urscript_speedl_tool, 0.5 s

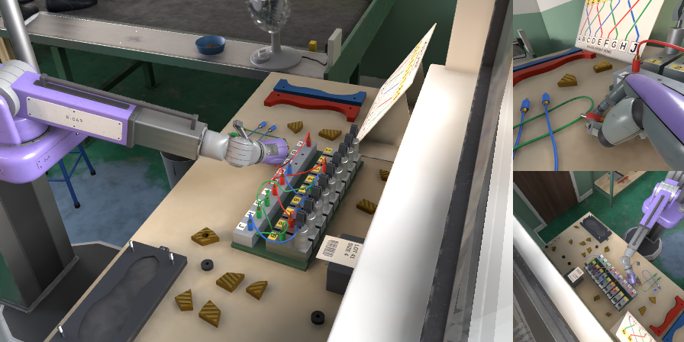R 8 952 1333, -8 70 71, 98 -7 18, 0, tips 19 38 121, 16 61 122, 7 31 72, -8 29 66, -17 31 57. Base. Camera 962, -3 61 79, 100 4 0

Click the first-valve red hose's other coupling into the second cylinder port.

speedl(in_tool([0.077, 0.008, -0.076, 0.01, -0.02, -0.02]), a=5)
rq_move(255)
set_thumb([0.000, -0.010, 0.005])
set_index([-0.001, 0.012, 0.003])
set_middle([0.000, 0.003, -0.001])
set_ring([-0.002, 0.001, -0.002])
set_little([-0.001, 0.000, -0.002])
set_base([0.000, 0.000, 0.000])
